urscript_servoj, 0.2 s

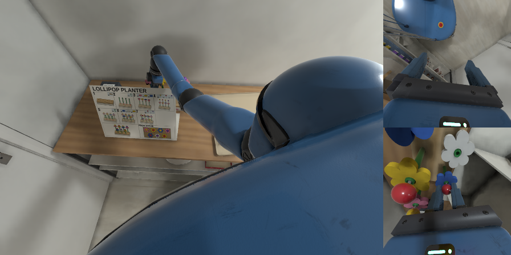R joints 7 52 46 20 -96 -82, 714 -214 145, 6 33 -94, -98 22 2, 23. L joints -1 -52 143 0 -92 1, 137 215 44, 0 0 -100, 0 100 0, 94. Torso joints 685. Base. Camera 84 -38 794, 41 -29 -87, -58 -82 0
servoj([0.1155, 0.8993, 0.7952, 0.3448, -1.6701, -1.4232]) # right
rq_move(193) # right
servoj([-0.0099, -0.9002, 2.5008, 0.0011, -1.6019, 0.0087]) # left
rq_move(0) # left
set_torso([0.685])
set_base([0.000, 0.000, 0.0000])

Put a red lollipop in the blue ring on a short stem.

servoj([0.1154, 0.8987, 0.7933, 0.3446, -1.6676, -1.4239]) # right
rq_move(147) # right
servoj([-0.0117, -0.8989, 2.5010, 0.0010, -1.6037, 0.0105]) # left
set_base([0.000, 0.000, -0.0001])
